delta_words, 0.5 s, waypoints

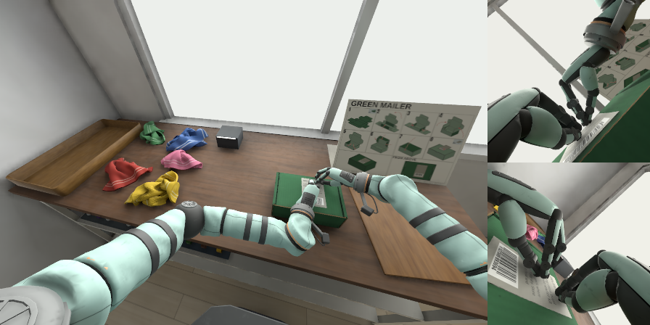R 247 474 372, -45 81 36, -63 -58 51, 0, tips 11 39 103, 18 41 105, 3 42 106. L 216 474 341, 35 61 71, -27 79 -55, 0, tips 13 -37 104, 18 -44 106, 3 -43 105. Base. Head 15 34. Camera 1320, -3 70 71, 100 5 0

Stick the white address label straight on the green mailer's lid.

R right 1 down 5 away 2 tipaway 0t502501499i499495498m501495498 L left 7 down 8 near 25 ccw 1t500500500i500504499m500500500 B500500500 E496500
